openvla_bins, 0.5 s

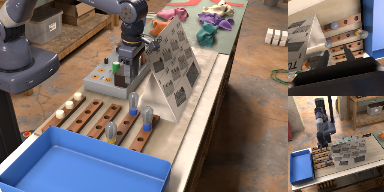R -40 -67 1023, -4 82 57, -36 52 -77, 49. Base. Camera 750, 4 -82 -57

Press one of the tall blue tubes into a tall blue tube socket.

169 184 133 128 128 128 113 128 128 128
